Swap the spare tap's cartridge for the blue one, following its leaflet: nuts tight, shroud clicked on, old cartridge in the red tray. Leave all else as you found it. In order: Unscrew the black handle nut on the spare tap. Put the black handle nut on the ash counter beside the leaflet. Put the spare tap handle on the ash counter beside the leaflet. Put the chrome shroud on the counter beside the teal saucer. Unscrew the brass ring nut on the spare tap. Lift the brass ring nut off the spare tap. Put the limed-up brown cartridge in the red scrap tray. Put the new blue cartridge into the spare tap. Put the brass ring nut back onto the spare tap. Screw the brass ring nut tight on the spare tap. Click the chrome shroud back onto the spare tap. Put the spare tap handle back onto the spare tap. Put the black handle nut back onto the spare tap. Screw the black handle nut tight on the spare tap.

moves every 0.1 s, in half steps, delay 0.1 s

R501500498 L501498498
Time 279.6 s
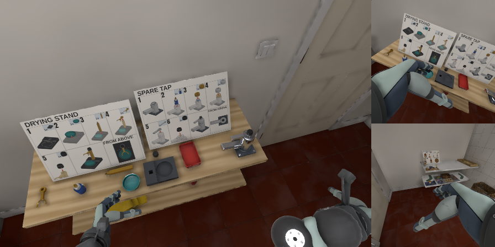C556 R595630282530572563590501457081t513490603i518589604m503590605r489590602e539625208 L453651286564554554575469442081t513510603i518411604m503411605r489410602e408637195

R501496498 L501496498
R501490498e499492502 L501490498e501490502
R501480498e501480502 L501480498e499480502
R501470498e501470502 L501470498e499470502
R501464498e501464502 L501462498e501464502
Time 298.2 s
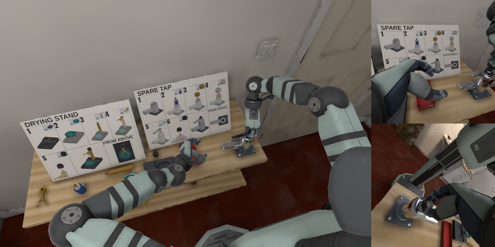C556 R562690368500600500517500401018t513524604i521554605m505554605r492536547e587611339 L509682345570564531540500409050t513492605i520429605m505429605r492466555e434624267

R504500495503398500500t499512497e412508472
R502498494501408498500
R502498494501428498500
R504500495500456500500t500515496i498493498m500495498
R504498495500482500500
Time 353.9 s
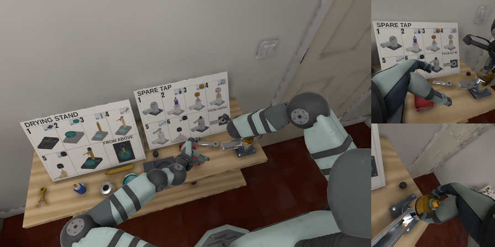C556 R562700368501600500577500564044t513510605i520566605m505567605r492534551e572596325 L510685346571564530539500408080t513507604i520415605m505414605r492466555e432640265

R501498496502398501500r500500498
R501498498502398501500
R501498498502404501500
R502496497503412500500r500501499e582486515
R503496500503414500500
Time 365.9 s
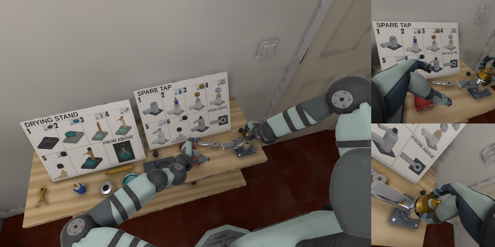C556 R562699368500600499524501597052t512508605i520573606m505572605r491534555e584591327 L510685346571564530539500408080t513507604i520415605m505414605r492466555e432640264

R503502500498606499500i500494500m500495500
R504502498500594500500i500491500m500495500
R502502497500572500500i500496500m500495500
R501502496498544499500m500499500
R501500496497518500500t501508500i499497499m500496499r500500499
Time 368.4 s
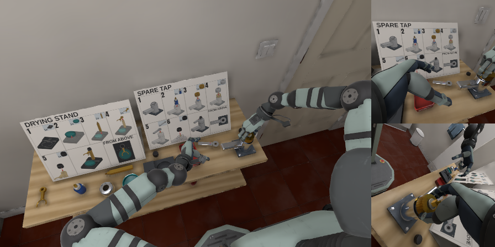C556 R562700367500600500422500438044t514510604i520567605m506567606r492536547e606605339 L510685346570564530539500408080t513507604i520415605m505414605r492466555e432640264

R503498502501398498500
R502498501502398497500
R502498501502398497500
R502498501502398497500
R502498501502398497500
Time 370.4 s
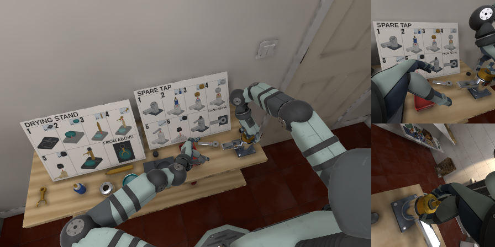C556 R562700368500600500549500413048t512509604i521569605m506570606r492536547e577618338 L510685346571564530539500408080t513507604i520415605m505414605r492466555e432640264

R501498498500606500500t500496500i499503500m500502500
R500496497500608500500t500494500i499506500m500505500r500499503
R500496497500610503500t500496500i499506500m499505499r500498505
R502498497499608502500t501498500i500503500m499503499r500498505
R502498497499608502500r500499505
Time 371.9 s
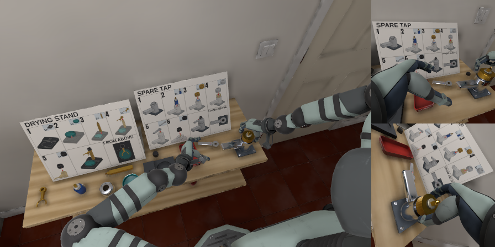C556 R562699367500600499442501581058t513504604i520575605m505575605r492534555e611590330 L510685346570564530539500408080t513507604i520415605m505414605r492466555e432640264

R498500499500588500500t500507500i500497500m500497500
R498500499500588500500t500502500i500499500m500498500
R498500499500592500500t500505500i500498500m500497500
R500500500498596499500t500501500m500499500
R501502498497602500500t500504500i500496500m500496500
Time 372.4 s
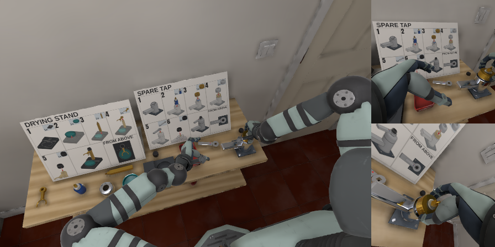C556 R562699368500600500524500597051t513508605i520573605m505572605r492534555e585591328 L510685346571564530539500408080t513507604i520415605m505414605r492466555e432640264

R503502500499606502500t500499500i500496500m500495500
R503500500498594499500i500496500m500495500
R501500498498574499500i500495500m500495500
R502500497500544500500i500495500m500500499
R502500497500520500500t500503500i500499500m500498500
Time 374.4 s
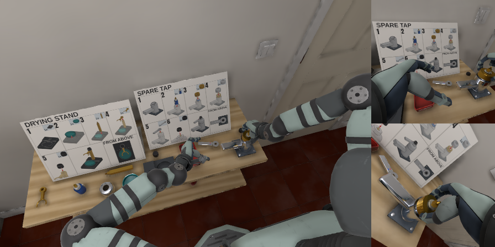C556 R562700367501600500459500591043t513510604i520566605m505567606r492535548e602588329 L510685346571564530539500408080t513507604i520415605m505414605r492466555e432640264

R503496500500410500500r500501499
R503496502500402500500
R503498502502398501500
R503498502504398501500
R503498502503398500500
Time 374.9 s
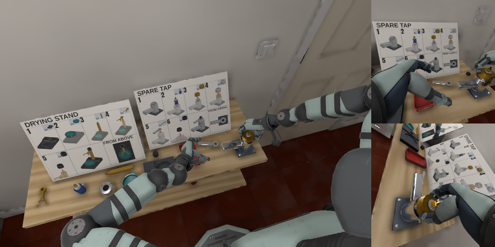C556 R562699367500600500403500523043t513510604i521566605m505567606r492536547e615595333 L510685346570564530539500408080t513507604i520415605m505414605r492466555e432640264

R502498504501398498500
R502498504501398498500
R503498502503398500500
R503498502501398498500
R503498502501398498500t497522496m501488496
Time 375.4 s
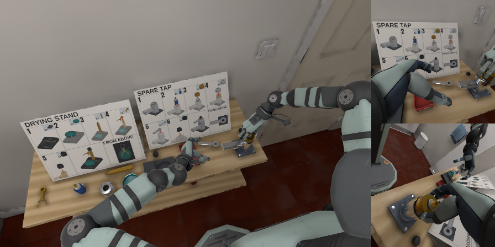C556 R562699367500600500426500433043t514510604i521566605m505567606r492536547e604606339 L510685346570564530539500408080t513507604i520415605m505414605r492466555e432640264

R502498504501400498500
R502500504501398498500
R503500502502398497500
R502500501502398497500
R499500502501398498500
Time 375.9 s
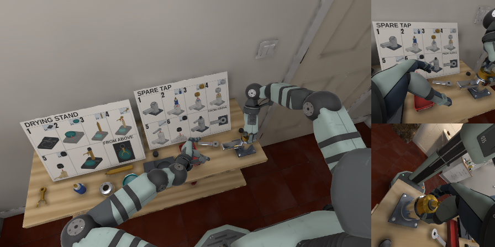C556 R562699368499600500513500401044t511511604i521566605m506568605r492536547e587617340 L510685346570564530539500408080t513507604i520415605m505414605r492466555e432640265

R499500502501398498500
R498498499504406498500
R498498499504420498500t502521496i497488498m499486496
R498496499501444498500e441506469
R500492497501474498500
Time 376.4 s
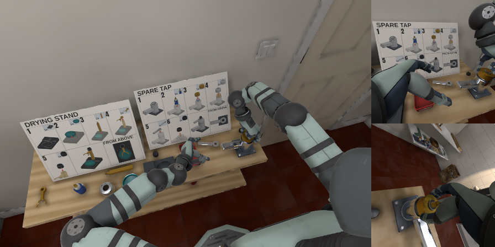C556 R562699368500600499578500438044t511511604i520566605m506568605r492536547e567620333 L510685346570564530539500408080t513507604i520415605m505414605r492466555e432640264

R500486497
R500478497
R501476498
R504482498500500500500
R504488498
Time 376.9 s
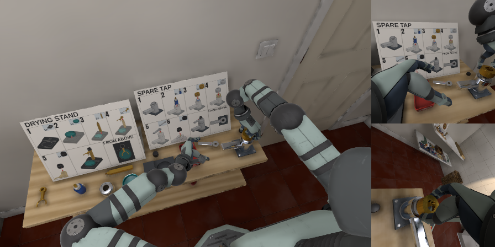C556 R562694368500600500580500441044t512510604i519565605m505567605r492536547e566616331 L510685346571564530539500408080t513507604i520415605m505414605r492466555e432640264

hold
R504498498
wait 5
R504500495
hold
R505498496
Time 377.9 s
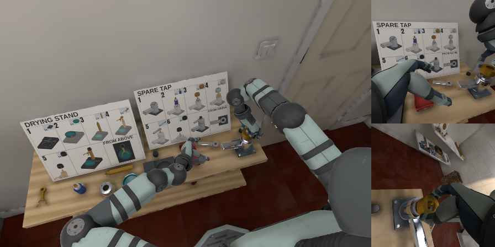C556 R562694368500600500580500441044t512510604i519565605m505567605r492536547e566616331 L510685346571564530539500408080t513507604i520415605m505414605r492466555e432640264

R505498496
hold
hold
R502492497
R502480497t502522496m500487497
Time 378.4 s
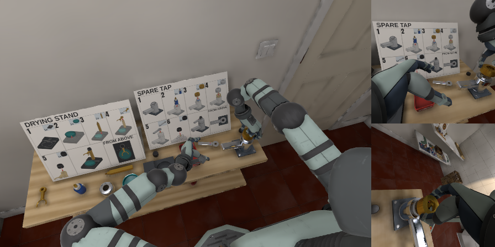C556 R562693368500600500580500441044t512510604i519565605m505567605r492536547e566615331 L510685346571564530539500408080t513507604i520415605m505414605r492466555e432640264

R504466495
R504458495
R504462498
R504472498500504500500
R504486498500524500500
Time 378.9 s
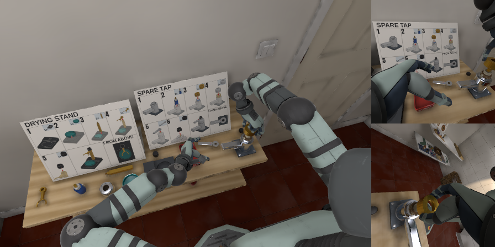C556 R562684368500600500580500440044t512510604i519565605m505567605r492536547e569609331 L510685346571564530539500408080t513507604i520415605m505414605r492466555e432640264

R504496498500550500500
R504500498499574502500t502523496i499490499
R504500498500592503500 L506498499502500501500t500497500i500501500m500502500
R504498498499602502500 L515498504501504506500t500493500i500505500m500506500
R502496497499602502500 L527498508500510513500t500491500i500508500m500509500
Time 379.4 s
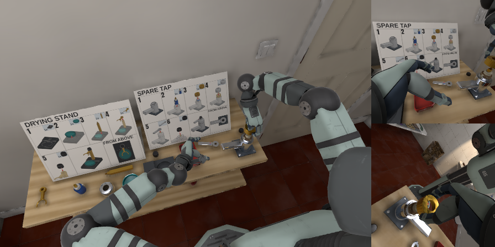C556 R562684368500600500519500402044t512510604i519565605m505567605r492536547e588607338 L511685346570565529538501408075t513504604i520417606m505416605r492466555e433640266

R504498498499602502500 L543496516500516520500t500490500i500510500m500510500
R503498500499602502500 L558496523499520527500t500489500i500510500m500511500
R503498500499602502500 L564496525499522530500t500493500i500509500m500505500
R501498498499602502500 L566496526499522530500t500494500i500504500m500505500
R501498496499588502500 L564496525498522529500t500497500i500501500m500501500e563474582
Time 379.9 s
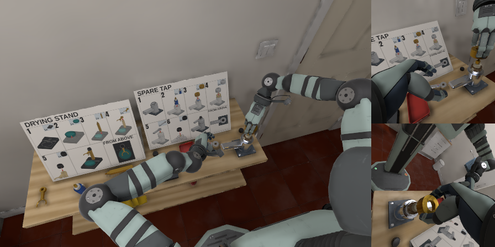C556 R562684368500600500429500430044t512510604i519565605m505567605r492536547e608598335 L526685352556581517519507402049t513491604i520431606m505429605r492466555e444633286

R502496497500568500500 L563496524498524529500t501487499i500505500m500507500r500500499
R516496499500544500500 L563496524499524530500t500499500i500502500m500502500r500500501
R533496503502524501500 L563498524501522528500t500493500i500505500m500504500r500500499
R559494505502522501500 L564498525501522528500t499505500i500499499m500499500r500500501
R582492508500528500500e562494480 L564498522499522530500i500499500
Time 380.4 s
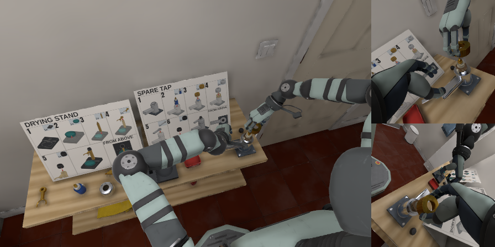C556 R570683369500600500406500465044t512510604i519565605m505567605r492536547e619592330 L542685359535594506495508400037t513484604i520435605m505434605r492466555e464624304

R592492508500532500500 L564496522499524530500t500505500
R592492508500532500500 L564496522498522529500
R589492509500532500500 L562496521499522527500e595486528
R588492510500532500500 L560498521499522527500
R588492510498532499500 L549500518500518523500
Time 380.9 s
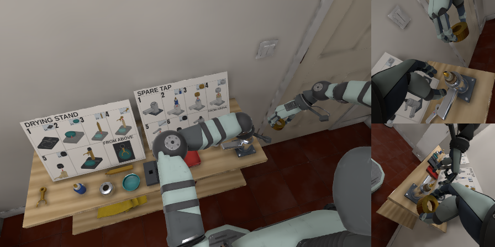C556 R595681373500600500400500496044t512510604i519565605m505567605r492536547e636590322 L559685366508600500472502404044t513489604i520433606m505432605r492466556e490618312

R587494509498532499500 L536498513502514517500
R566494506500526500500 L516496505501508508500
R545494504501518498500
R522494502
R504496498t500523496
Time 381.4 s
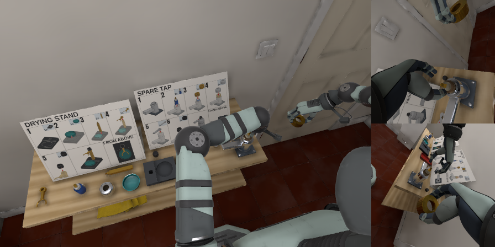C556 R612680375500600500401500516044t512510604i519565605m505567605r492536547e644590316 L564685368500600500466500406044t513489604i520433606m505432605r492466556e498616313

R500498497500500500500 L500500497
hold
L501498496
hold
hold
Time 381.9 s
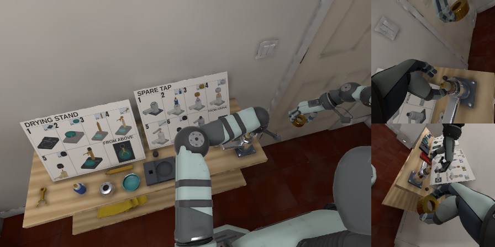C556 R612681375500600500401500517044t511510604i519565605m505567605r492536547e644590316 L564685368500600500466500406044t513489604i520433606m505432605r492466556e499617313

hold
hold
hold
R495496496 L498498496
R494496498 L495498496
R494496498
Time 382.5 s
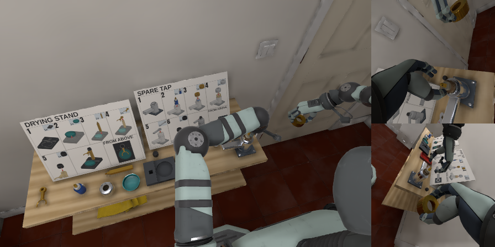C556 R611680375500600500401500516044t511510604i519565605m505567605r492536547e644590316 L564685368500600500466500406044t513489604i520433606m505432605r492466556e498616313

hold
Rt502522496
hold
L498506496t500499500i500501500
L495518496t500494500i500503500m500502500r500500499
L494530498t500498500i500502500m500501500
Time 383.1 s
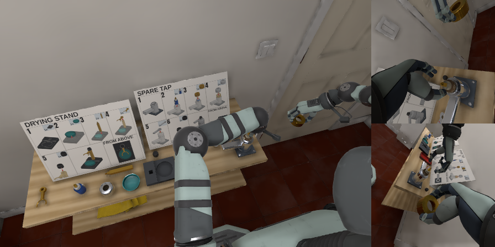C556 R611680375500600500401500516044t512510604i519565605m505567605r492536547e643590316 L564686368500600500466500406043t513488604i520433606m505432605r492466556e498617313

L491542498t500496500i500502500m500502500
L494542498t500502500i500499500
L495532496i500499500r500500501
L497516498t500502500
L498506496
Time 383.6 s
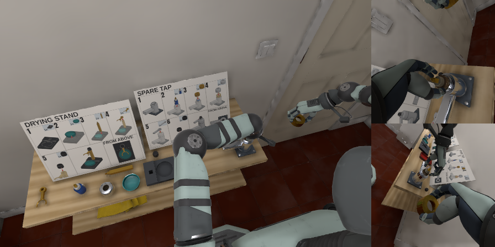C556 R611680375500600500401500516044t512510604i519565605m505567605r492536547e643590316 L562696368500600500466500406040t513487604i520434606m505434605r492466555e497622314

hold
Lt500498500i500502500m500501500
Lt500495500i500506500m500505500
Lt500492500i500509500m500508500
Lt500490500i500511500m500510500
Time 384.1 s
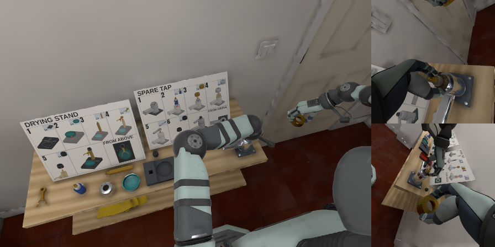C556 R611680375500600500401500516044t512510604i519565605m505567605r492536547e643590316 L562696368500600500466500406031t513483604i520439606m505439605r492466556e497623314

Lt500491500i500506500m500504500
Lt500497500i500505500m500499500
L498500496t500501499i500503499m500502499
Lt500495498i499506498m500505498r500500499
Lt501488496i499509497m500508497r500500497
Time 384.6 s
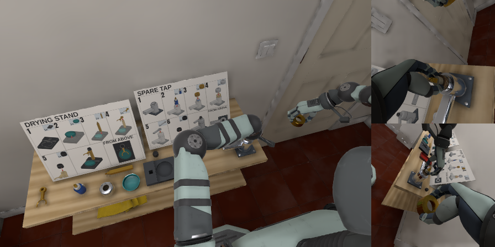C556 R611680375500600500401500516044t512510604i519565605m505567605r492536547e643590316 L562696368500600500466500406021t513477604i520444606m505443605r492466556e498623314

Lt501486496i498510497m500507498
Lt502485496m500505499
L498494496i498511497r500500498
Rt503523496i500490498 L498488496r500500498
L497480498m500505498r500500498
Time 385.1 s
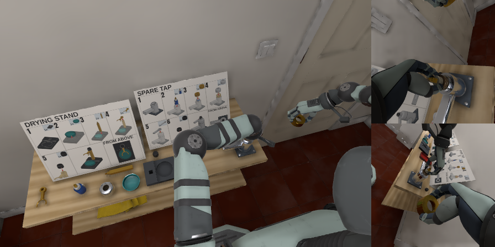C556 R611680375500600500401500516044t512510604i520565605m505567605r492536547e643590316 L563695368500600500466500406018t513475604i520444606m505446604r492466552e497622314

L497472498r500500498
L498460496e501488498
L500454497t501487496r500500498
L498464496
L497474498
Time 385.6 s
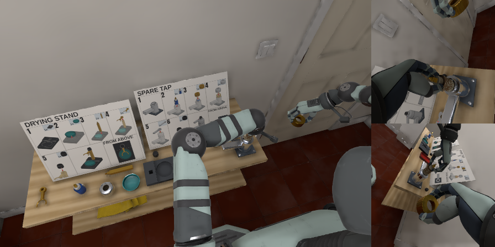C556 R611680375500600500401500516044t513510604i521565605m505566605r492536547e643590316 L562686368500600500466500406017t513475604i520446606m505446604r492466549e497618313

L498484499r500499498
hold
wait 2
L498498496r500499500
hold
hold
